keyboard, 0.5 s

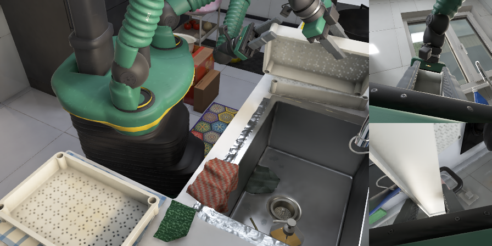R 444 433 841, 73 69 3, 39 -45 81, 45. L 264 408 913, 48 -65 -59, -38 45 -81, 45. Base. Camera 901, 0 65 76, 100 0 0

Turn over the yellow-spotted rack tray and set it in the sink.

R> a12 r10 s12 k8 e9 j4 x10 L> d4 r10 w20 k8 e9 j4 x10
